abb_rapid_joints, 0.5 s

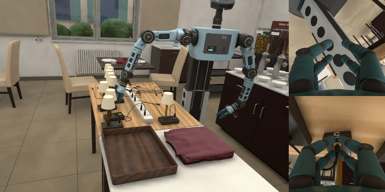R joints -20 94 -68 74 -136 2 -147, 95 -720 858, 2 -36 -93, 98 21 -6, 4, tips 18 -10 131, 19 10 131, -19 11 131, -19 -10 131. L joints -5 33 -98 33 7 51 -146, -26 223 668, -10 -77 -63, 66 -53 53, 17, tips 19 17 131, 19 -17 131, -19 -16 131, -19 17 131. Torso joints 862. Base. Camera 1550 -751 1465, -92 16 -36, 14 99 7
T_ROB_R: MoveAbsJ [-20.0,94.1,-67.9,74.2,-135.5,2.2,-146.5], vmax, fine, tool0;
T_ROB_R: g_MoveTo 3.6;
T_ROB_R: Set_thumb [18.4,-10.0,131.1];
T_ROB_R: Set_index [18.6,9.8,131.0];
T_ROB_R: Set_middle [-18.6,10.8,131.4];
T_ROB_R: Set_ring [-18.6,-10.2,131.4];
T_ROB_L: MoveAbsJ [-5.4,33.0,-97.8,32.7,7.2,50.6,-146.0], vmax, fine, tool0;
T_ROB_L: g_MoveTo 17.2;
T_ROB_L: Set_thumb [18.6,16.8,131.2];
T_ROB_L: Set_index [18.6,-16.6,131.1];
T_ROB_L: Set_middle [-18.6,-16.4,131.0];
T_ROB_L: Set_ring [-18.6,16.7,131.1];
Set_torso [861.7];
Set_base [0.0,0.0,0.0];

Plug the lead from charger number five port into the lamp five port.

T_ROB_R: MoveAbsJ [-64.0,97.2,-30.1,70.4,-149.6,-5.2,-126.3], vmax, fine, tool0;
T_ROB_R: g_MoveTo 3.5;
T_ROB_R: Set_index [18.6,10.1,131.5];
T_ROB_R: Set_middle [-18.6,9.5,130.9];
T_ROB_R: Set_ring [-18.6,-9.8,131.4];
T_ROB_L: MoveAbsJ [-5.3,33.2,-98.0,33.0,7.3,50.5,-146.1], vmax, fine, tool0;
T_ROB_L: g_MoveTo 17.6;
T_ROB_L: Set_thumb [18.6,16.4,130.7];
T_ROB_L: Set_index [18.6,-17.2,130.6];
T_ROB_L: Set_middle [-18.6,-16.8,131.1];
T_ROB_L: Set_ring [-18.6,16.5,131.1];
Set_base [0.1,0.1,0.0];
